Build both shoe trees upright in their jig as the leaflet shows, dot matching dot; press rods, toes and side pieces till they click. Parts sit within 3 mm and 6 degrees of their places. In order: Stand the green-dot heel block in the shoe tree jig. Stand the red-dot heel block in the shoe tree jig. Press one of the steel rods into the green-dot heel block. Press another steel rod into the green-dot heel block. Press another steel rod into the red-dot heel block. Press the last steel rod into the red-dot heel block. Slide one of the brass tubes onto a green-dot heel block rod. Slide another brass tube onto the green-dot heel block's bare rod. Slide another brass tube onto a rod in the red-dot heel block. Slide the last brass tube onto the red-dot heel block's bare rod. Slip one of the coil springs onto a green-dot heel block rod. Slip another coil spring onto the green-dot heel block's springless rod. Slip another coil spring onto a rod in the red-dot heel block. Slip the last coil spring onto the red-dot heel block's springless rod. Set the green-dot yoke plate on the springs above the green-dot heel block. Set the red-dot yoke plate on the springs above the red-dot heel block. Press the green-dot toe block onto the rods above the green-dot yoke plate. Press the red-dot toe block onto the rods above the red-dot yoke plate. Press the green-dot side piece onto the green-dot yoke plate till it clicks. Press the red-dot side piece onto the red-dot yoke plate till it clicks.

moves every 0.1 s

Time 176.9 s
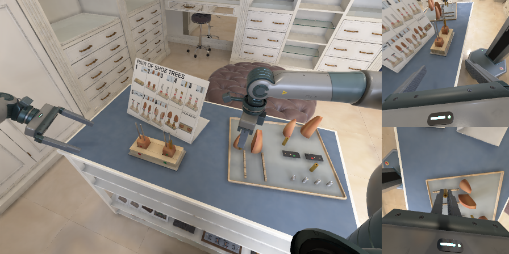C546 R546634361501600500542500591013e626559335 L396637372579562501502500400128e368574292 E481546

R438476505
R438476505501498501500
R438477505
R438477505500498501500
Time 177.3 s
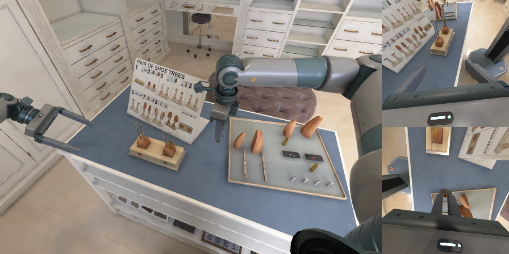C546 R524627363501600500540500591013e607557348 L396637372579562501502500400128e369574292 E481546

R439477505500498500500
R438476505
R438476505501498500500e437487521
R438476505e438486517
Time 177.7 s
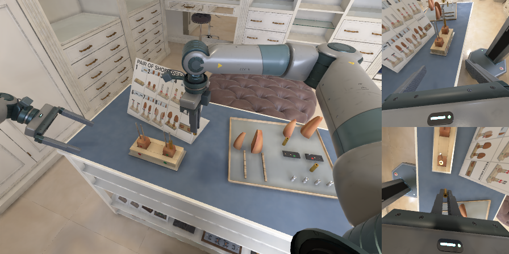C546 R501618366501600500538500592013e585553358 L397637372579562501502500400128e369574292 E481546

R439477505501498501500e437488513
R441480505500498501500e441490509
R451492504
R464504503
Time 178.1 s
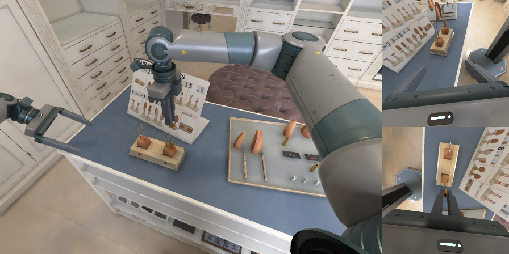C546 R480612368501600499536500593013e564549362 L397637372579562501502500400128e369574292 E481546

R480512501
R493515500
R500511500
R502506499
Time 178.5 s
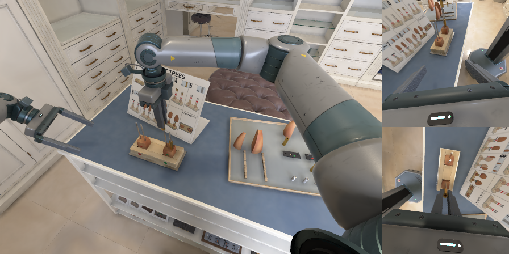C546 R475616369501600500536500593013e560552362 L397637372579562501502500400128e369574291 E481546

hold
hold
hold
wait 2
R502499499
